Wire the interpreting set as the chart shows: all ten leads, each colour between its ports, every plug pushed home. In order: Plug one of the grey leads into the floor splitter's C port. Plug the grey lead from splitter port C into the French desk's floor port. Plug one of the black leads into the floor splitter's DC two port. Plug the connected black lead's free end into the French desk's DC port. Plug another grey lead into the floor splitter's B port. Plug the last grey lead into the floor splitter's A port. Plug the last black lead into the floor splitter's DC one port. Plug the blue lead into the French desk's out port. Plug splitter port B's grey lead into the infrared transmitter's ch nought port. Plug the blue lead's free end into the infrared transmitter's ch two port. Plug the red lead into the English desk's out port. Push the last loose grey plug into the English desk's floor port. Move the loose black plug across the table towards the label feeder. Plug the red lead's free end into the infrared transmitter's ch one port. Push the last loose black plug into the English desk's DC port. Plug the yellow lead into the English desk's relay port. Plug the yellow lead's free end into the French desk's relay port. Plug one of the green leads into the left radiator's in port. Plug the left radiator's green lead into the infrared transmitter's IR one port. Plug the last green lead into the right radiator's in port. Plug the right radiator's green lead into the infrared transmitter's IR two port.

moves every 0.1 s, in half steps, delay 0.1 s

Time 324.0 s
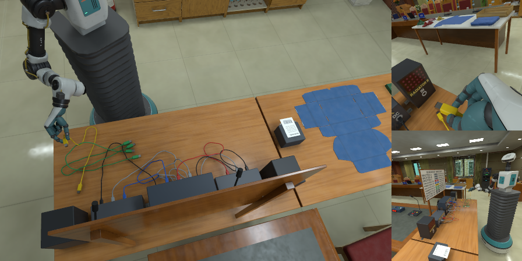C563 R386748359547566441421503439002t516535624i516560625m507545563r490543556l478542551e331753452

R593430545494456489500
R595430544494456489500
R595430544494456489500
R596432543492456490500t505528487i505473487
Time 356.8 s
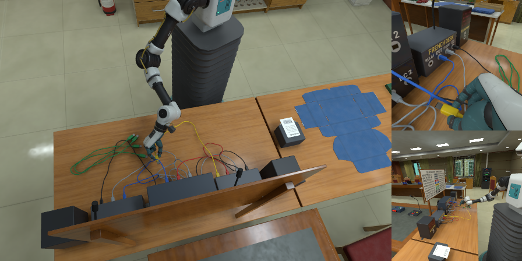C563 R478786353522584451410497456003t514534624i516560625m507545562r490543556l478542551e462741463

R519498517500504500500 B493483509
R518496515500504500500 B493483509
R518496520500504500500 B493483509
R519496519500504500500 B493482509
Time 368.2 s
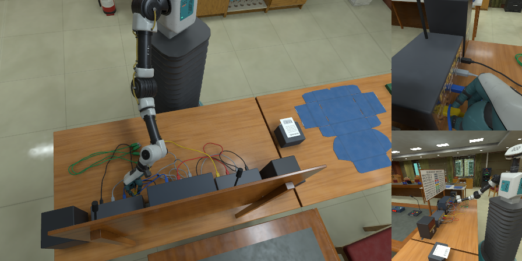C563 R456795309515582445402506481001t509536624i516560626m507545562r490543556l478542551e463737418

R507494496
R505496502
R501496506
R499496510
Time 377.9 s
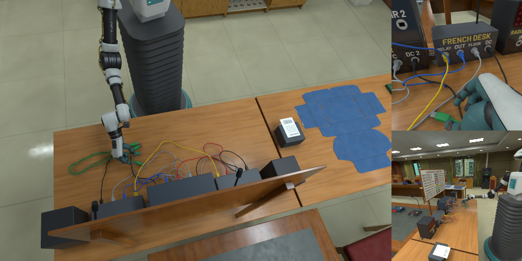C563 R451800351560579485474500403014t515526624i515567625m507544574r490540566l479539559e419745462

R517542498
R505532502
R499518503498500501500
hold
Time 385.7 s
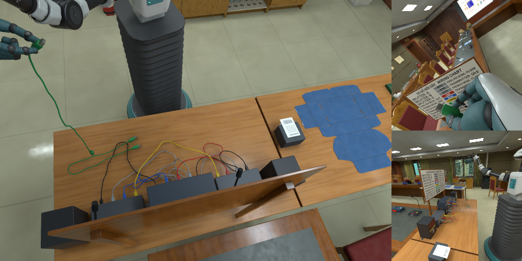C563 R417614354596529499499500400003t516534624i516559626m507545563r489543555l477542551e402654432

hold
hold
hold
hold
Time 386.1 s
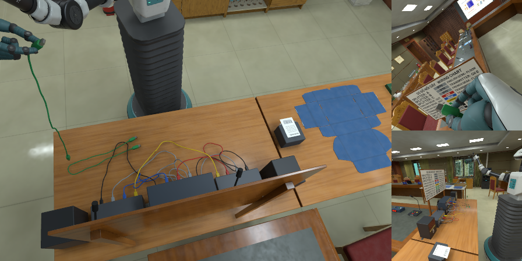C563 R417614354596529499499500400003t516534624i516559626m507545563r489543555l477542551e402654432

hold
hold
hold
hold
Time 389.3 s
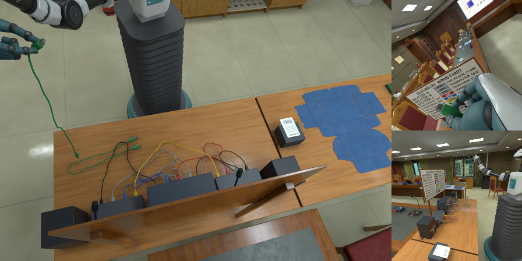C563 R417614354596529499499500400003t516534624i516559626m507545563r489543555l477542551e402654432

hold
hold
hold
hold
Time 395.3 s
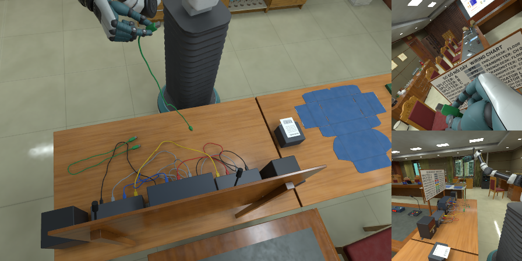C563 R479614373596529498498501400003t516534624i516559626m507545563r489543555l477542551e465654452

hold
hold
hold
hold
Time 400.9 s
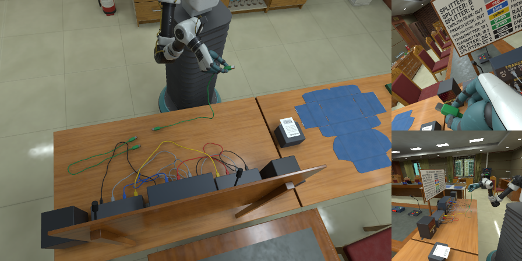C563 R556698418589545496496500400003t518534624i516559625m506545563r490543555l478542551e489747477

B533517564
R506498499 B536519571
B539521578
B540521580
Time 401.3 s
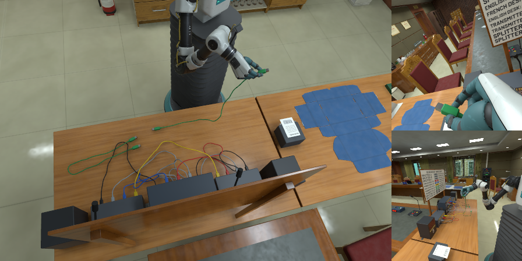C563 R603699418588545517519500402003t518534624i516559625m506545563r490543555l478542551e519747463

B541522581
B539521578
B537520574
B534517567
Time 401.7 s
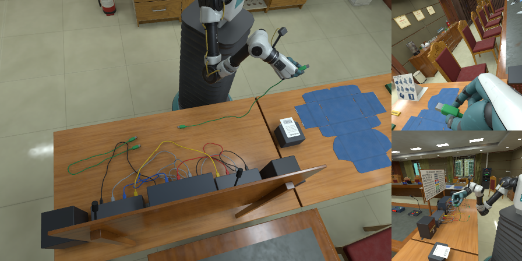C563 R642699427583545533537500407003t518534624i516559625m506545563r490543555l478542551e554747454

B530515559
B524512548
B518509537
B511505522
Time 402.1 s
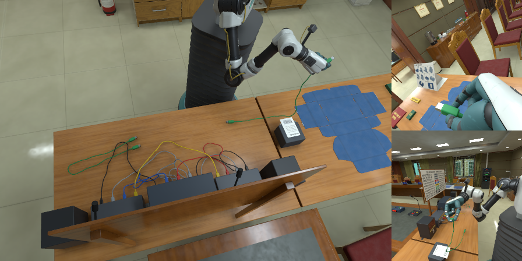C563 R668699439577545545550500413003t518534624i516559625m506545563r490543555l478542551e577747452

B505502509
hold
hold
Rt499514495
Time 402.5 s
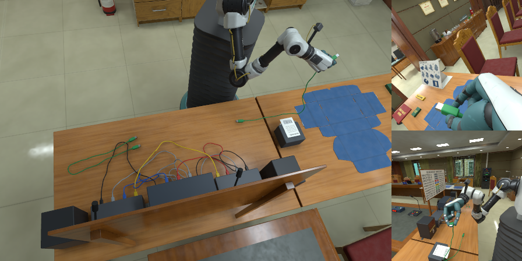C563 R670699440576545546552500414003t518534624i516559625m506545563r490543555l478542551e579747451

hold
hold
hold
hold
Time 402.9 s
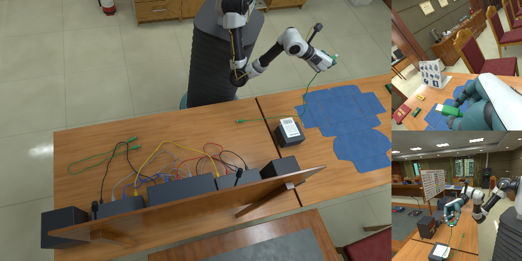C563 R671699440576545546552500414003t515533624i516559625m506545563r490543555l478542551e580747452

Rt502515495
hold
hold
R499500503
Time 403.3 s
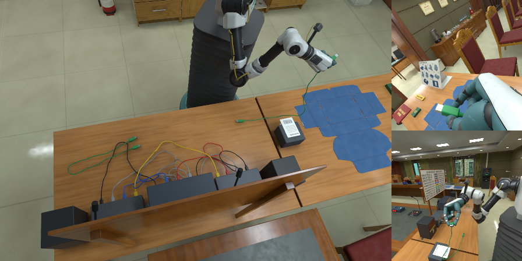C563 R670699440576545546551500414003t516533624i516559625m506545563r490543555l478542551e580747452

R493510495501508502500t503514496
R482524485501516506500
R471542472502526508500
R463556466501534511500i502486495
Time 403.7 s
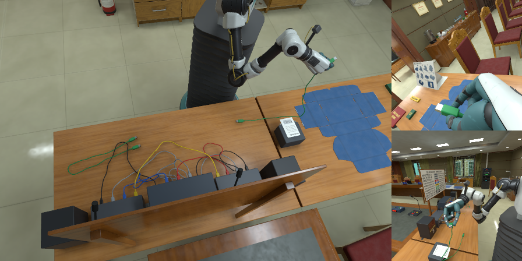C563 R668703437579547540544502410004t517533624i516559625m506545563r490543555l478542551e576749454

R459566459502540512500
R458568457503542514500t502517494i503483493
R457570455503542514500t502520493i503480492
R456570453505542513500t502523491i503477490
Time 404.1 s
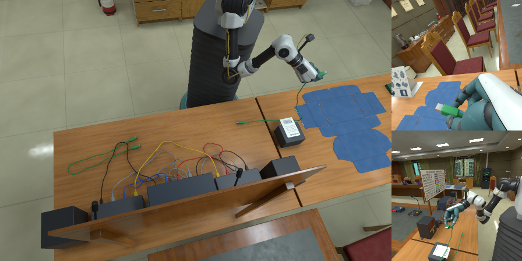C563 R660716428582553520519507402003t517533624i517559625m506545563r490543555l478542551e570754462

R456572453505542513500t503526489i504475488
R458570452503542514500t503529488i504472486
R459572454503544514500t505530487i503470484
R459572454503544514500i505471485
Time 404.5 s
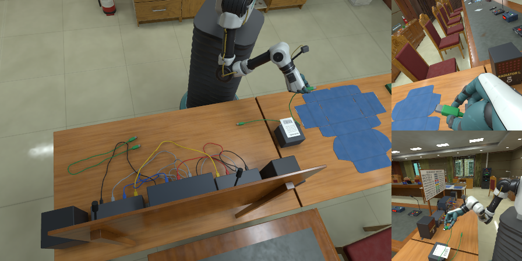C563 R650732416580560496488510401003t516534624i516558625m506545563r490543555l478542551e563756468

R460570456503542514500
R461570453503542514500t504530486
R460570451503542514500
R460572451503544514500t502523491i504478490
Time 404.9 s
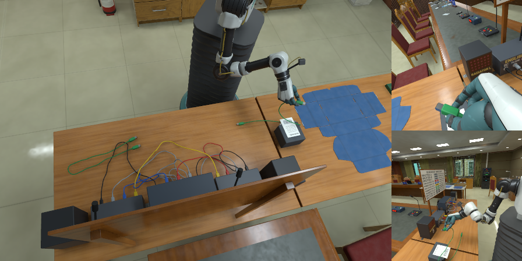C563 R642746406570567478461510409002t517534624i516559625m506545563r490543555l478542551e560757471

R460570451503544514500t502523490i504476489
R461570453503542514500t503526488i505473487
R462570452503542514500t503529486i503470484
R462570452503542514500t504526489i503473487
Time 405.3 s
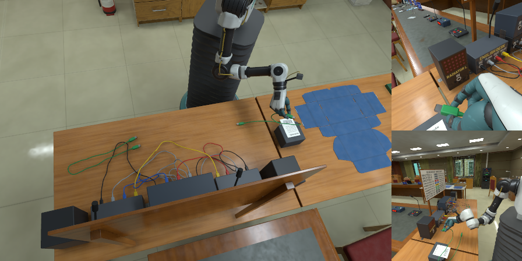C563 R635758397558573463439508421003t517534624i516559625m506545563r490543555l478542551e560757470

R462568452502542512500t503518493i503481492m500500499
R461568450503542514500t502514496i502486495
R461570450503542514500t501513496i502487495
R461570450503542514500t501515495i502485494
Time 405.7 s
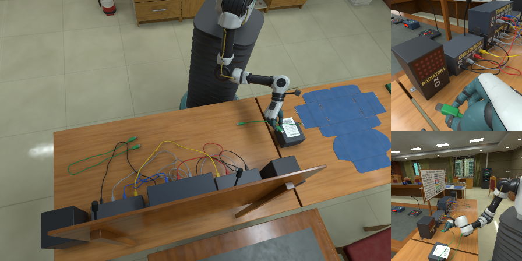C563 R627772387539578452420503440004t518533624i516559625m506545562r490543555l478542551e564756467

R463570449503542514500t501519493i503483493m500500501
R466568446502540512500t502522492i504480491
R475562438503532510500t502525490i505477489
R486556432502524508500t502527488i504474487
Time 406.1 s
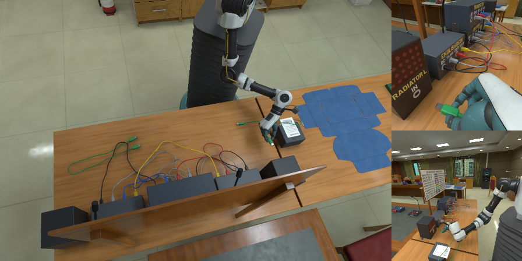C563 R620786376520582446407497463003t518534624i517558625m506545563r490543555l478542551e572753461

R501542431502514504500t503530486i505471485
R510534435501506502500
R515524444
R512518455t502529487
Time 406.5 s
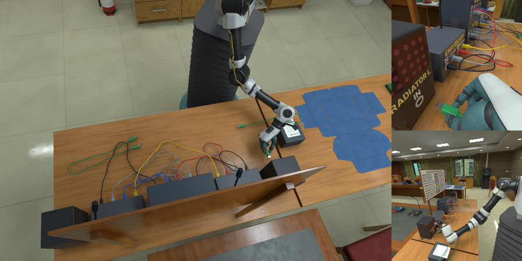C563 R621794363514582445405496469002t518534624i516558625m506545563r490543555l478542551e582747454

R507506476
hold
R499496503t501526489i505474488
Rt499519493i503482492m500500499
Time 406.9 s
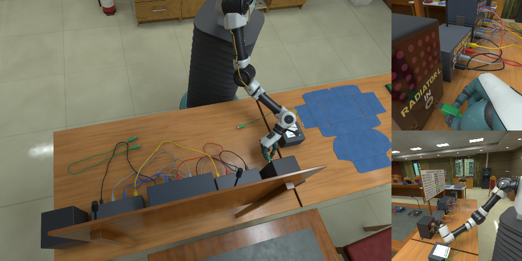C563 R622795360515583445405496468003t518534624i516558625m506545563r490543555l478542551e585745452

Rt499513496i502487495
hold
Rt500513496
R498496501m500500501
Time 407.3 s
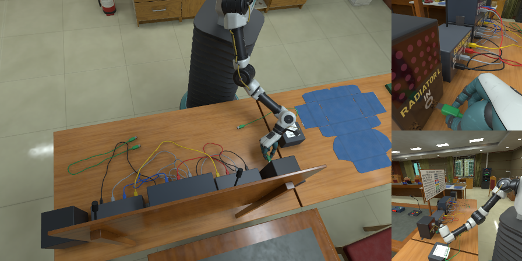C563 R622796360515582445405496468004t517533624i516559625m506545562r490543555l478542551e585745452

R497496499
hold
hold
hold
R503494494498500505500
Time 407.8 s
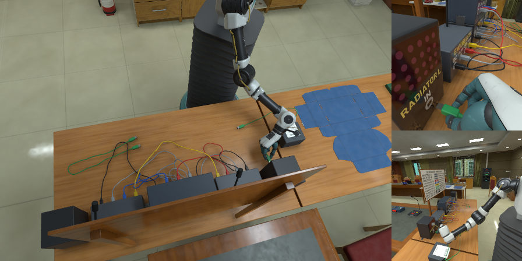C563 R621796359515582445405496468004t517533624i516559625m506545563r490543555l478542551e585745452

R507494487497500511500
R507494485498500513500
R506496485499500510500
R504496486
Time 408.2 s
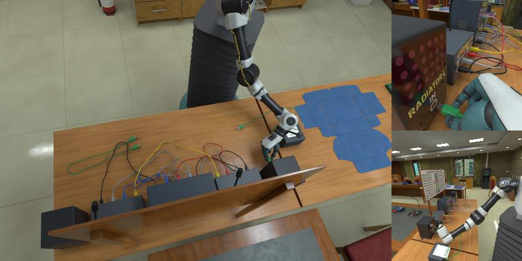C563 R622795356509583445406489468004t517533624i516559625m506545563r490543555l478542551e591742450

R503496489
R499496494
R499494498
Rt500517494i503483494
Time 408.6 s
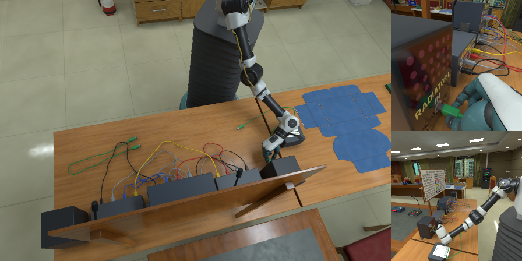C563 R623796355508583444406488469004t517533624i516559625m506545563r490543555l478542551e593740449

Rt501520492i504480492
Rt501523491i504478490
R502494499t502527489i505473487
R508494493t502529487i503469484
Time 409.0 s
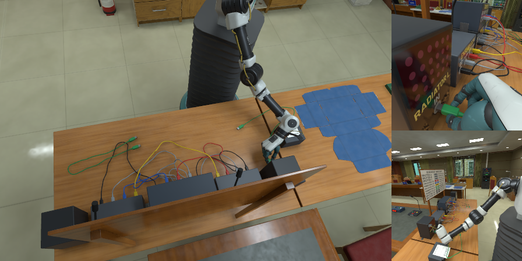C563 R623795355508583444406488469003t517534624i517559625m506545563r490543555l478542551e593740449

R511492492
R512492489i506470485
R511492487
R510494485
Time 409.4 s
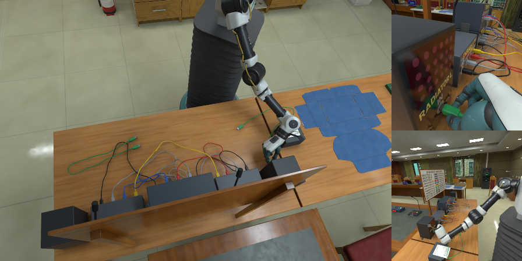C563 R624795353508583445406488469002t516535623i516559625m506545563r490543555l478542551e596737448

R512492484
R512492480
R512492480
hold
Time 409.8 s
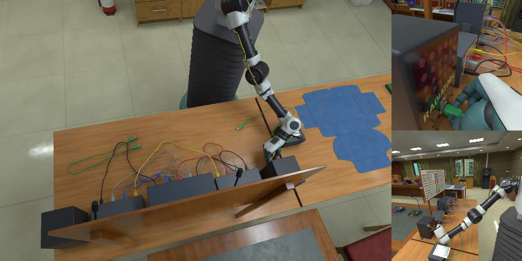C563 R624795352508583445406488469002t512536623i515560625m506545563r490543555l478542551e599734446

hold
hold
hold
hold
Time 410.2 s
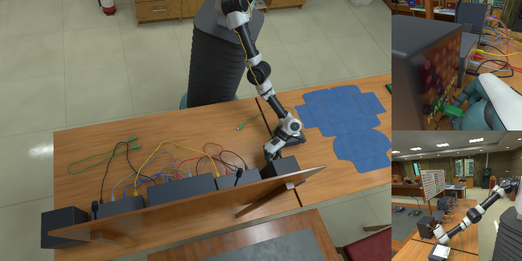C563 R624795351508583445406488469002t512536623i515560625m506545563r490543555l478542551e600733446

R503494501
R498496508
R498498508
hold
R498496505t503525489i505472487
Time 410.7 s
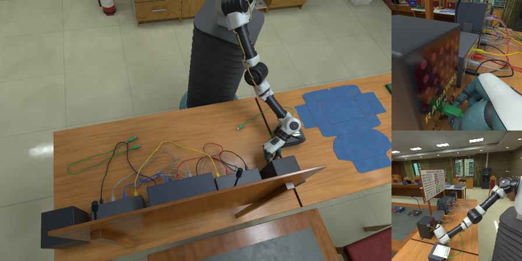C563 R624795351508583444406489469002t514535623i516560625m506545563r490543555l478542551e597736447

Rt503527488i505470486
Rt504528487i506469484
Rt503528487
Rt501515495i502483494
Rt499500500i501500500
R498496505t500498500i500502500
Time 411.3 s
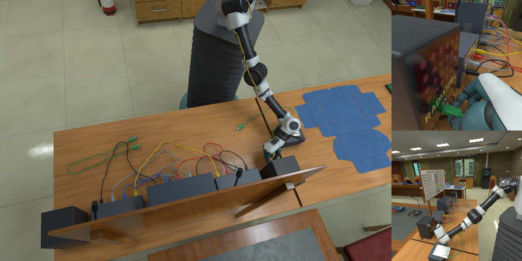C563 R624795352509583444406489468003t514535624i516561626m506545563r490543555l478542551e597736447

Rt500496500i500504500
Rt500493500i499506500m500500502r500499502l500499501
Rt500493500i499506499m500501504r501496504l501498505
Rt501495501i499503500m500500505r500499505l501499503
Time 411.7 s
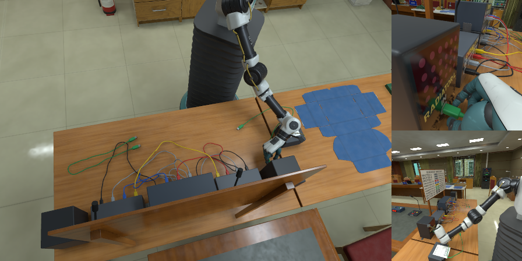C563 R624796352509583444406489468014t514527624i515568625m506545566r490541558l478540554e596737447

Rt501498501m500499508r500499503l501499505
Ri500499500r500500506l500500503
Rm500499504
Rm500500502r500500504l500500502
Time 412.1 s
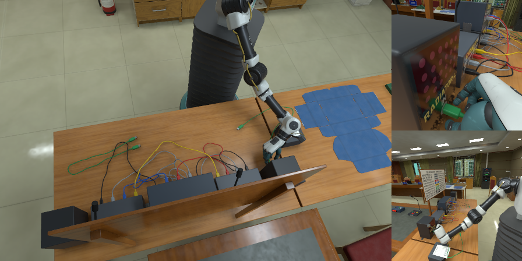C563 R624796352509583444406489468015t515526625i515568625m506544572r490540564l478540557e596737447

Rm500500502r500500502
hold
hold
Rl501499501
hold
R497494504
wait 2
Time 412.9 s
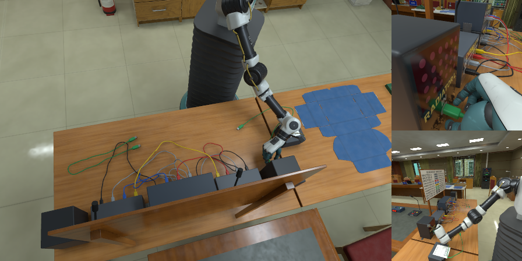C563 R624795352509583444406489468015t515526625i515568625m506544574r490540566l479539559e596737447

hold
R495478512
R493460524
R487448548
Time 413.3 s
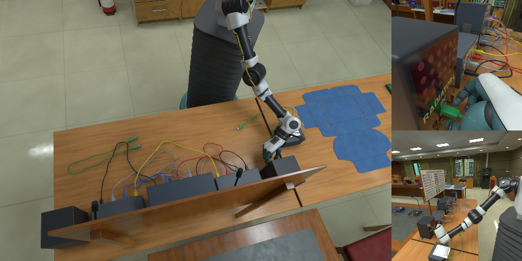C563 R623791354509583444406489468015t515526625i515568625m506544574r490540566l479539559e593740449

R484448566
R475448584502498504500
R468448595507494505500
R465460583516488512500
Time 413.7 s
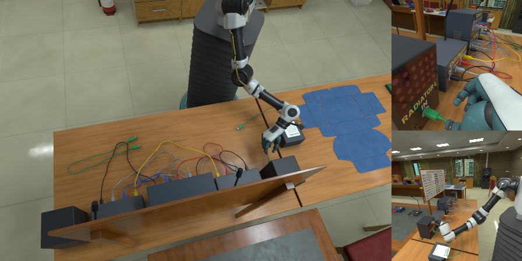C563 R618782370509584447407488466015t515526625i515568625m506544574r490540566l479539559e579749455

R465472558523482517500
R468486529526478522500
R471492514529476523500
R473496505530476525500
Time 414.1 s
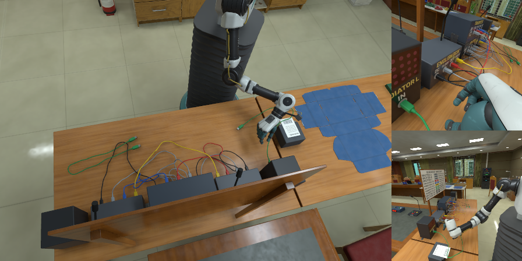C563 R612780376503593463415483450015t515526625i515568625m506544574r490540566l479539559e570751456

R475498504531476524500
R474498503529476523500
R475498504529474523500
R474498503528474521500
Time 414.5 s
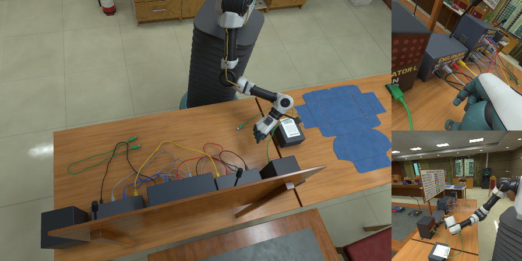C563 R607781377493598481427482434015t515526625i515568625m506544574r490540566l479539559e566749453

R475498504529474520500
R474498503529476520500
R475498504529474520500
R475500504529474520500
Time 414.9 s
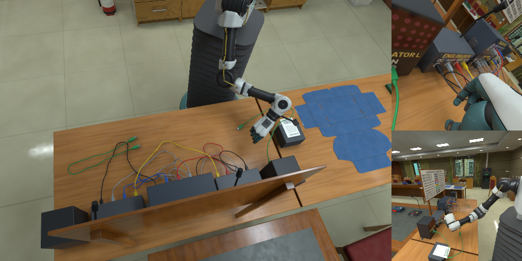C563 R602781378482598498442487420015t515526625i515568625m506544574r490540566l479539559e562747449

R475500504529474520500
R475500504528474519500
R475500504528472519500
R474500507528472519500
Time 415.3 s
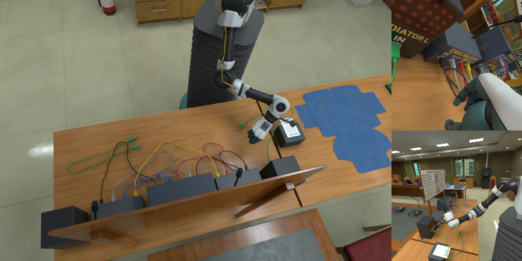C563 R597782379470595510456496410015t515526625i515568625m506544574r490540566l479539559e559745446

R474500507528472519500
R474500507529472516500
R475500504529472516500
R476500506529472516500
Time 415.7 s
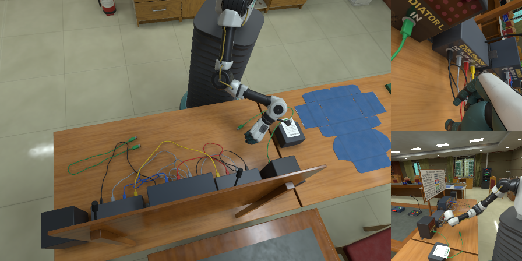C563 R592782380457588521473510404015t515526625i515568625m506544574r490540566l479539559e555743443

R476500506529472516500
R476502506529472516500
R475502504528472514500
R476502506528472514500
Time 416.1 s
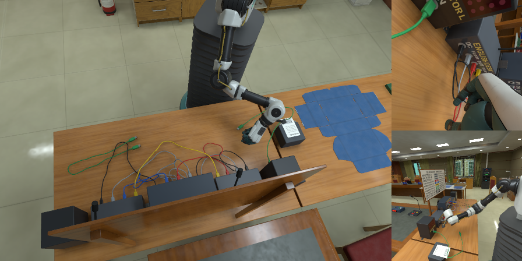C563 R586782381444578528489526404015t515526625i515568625m506544574r490540566l479539559e553742441

R474500507530470513500
R474502507530470513500
R474502507530470513500
R477502508529470511500
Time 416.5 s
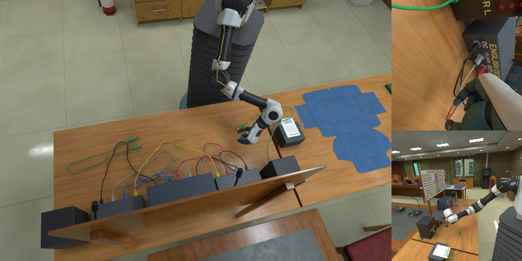C563 R581783382431566530504544410015t515526625i515568625m506544574r490540566l479539559e551740440

R477500508529470511500
R476500506529470511500
R476502506531470511500
R476502506530470509500
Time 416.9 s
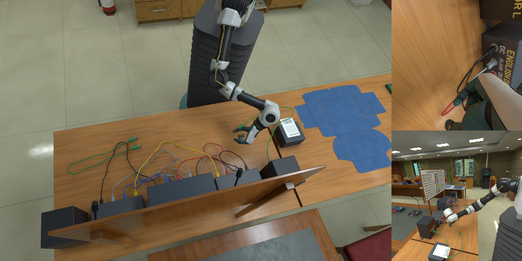C563 R576783383421555527517562423015t515526625i515568625m506544574r490540566l479539559e548739439

R476502506530470509500
R476500506530470509500
R477502508530470509500
R477500508530470509500
